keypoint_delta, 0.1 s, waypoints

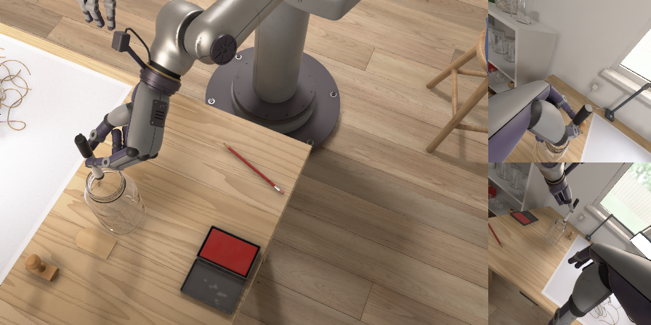R -232 746 726, 0 100 0, -35 0 -94, 106, tips 16 -12 136, 28 115 137, 6 116 138, -18 116 134. L -230 727 373, -81 56 -15, -30 -18 94, 0, tips 17 -36 137, 24 -64 139, 5 -33 86, -11 -29 77. Camera 987, 1 90 44, 100 -1 0

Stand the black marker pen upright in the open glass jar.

R500500500 L500522499501501501501500501t502494499i499506498m500500501r500500500
